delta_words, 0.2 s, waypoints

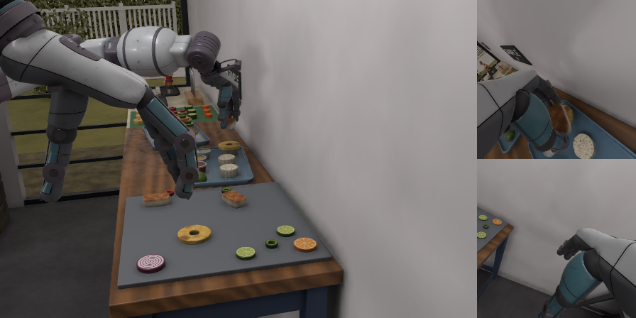R -139 184 466, 1 100 0, 100 -1 9, 119, tips 21 -14 152, 30 130 154, 6 130 155. L -46 352 1398, 0 100 0, -30 0 -95, 64, tips 22 -16 153, 34 -100 154, 9 -101 155. Camera 496, -1 33 94, 100 3 0

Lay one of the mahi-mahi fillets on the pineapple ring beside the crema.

R right 0t500500500i500500500 L right 2 down 11 away 34 ccw 10 close 15t500497500i500501500m500501500
